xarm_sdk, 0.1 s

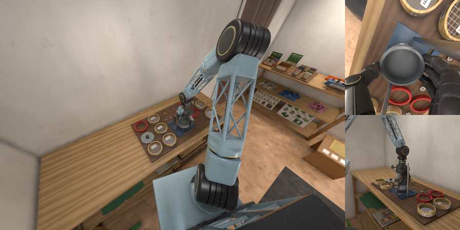R 594 -99 96, 0 0 -100, 72 69 0, 105, tips 0 -66 176, 30 57 178, 0 62 178, -30 55 178. Head -17 48. Camera 15 180 884, 64 -20 -74, -29 -96 0
arm.set_servo_cartesian([593.8, -99.5, 95.9, 180.0, -0.1, 133.8])
arm.set_gripper_position(586)
arm.move_thumb(0.0, -66.2, 175.8)
arm.move_index(30.3, 56.8, 178.2)
arm.move_middle(0.0, 62.1, 177.7)
arm.move_ring(-30.3, 54.7, 178.2)
head.move(-17.0, 48.0)

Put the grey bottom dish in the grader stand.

arm.set_servo_cartesian([593.9, -99.5, 90.8, 180.0, -0.1, 133.8])
arm.set_gripper_position(502)
arm.move_thumb(0.0, -55.1, 176.2)
arm.move_index(30.3, 51.7, 178.2)
arm.move_middle(0.0, 50.8, 177.9)
arm.move_ring(-30.3, 52.8, 178.2)
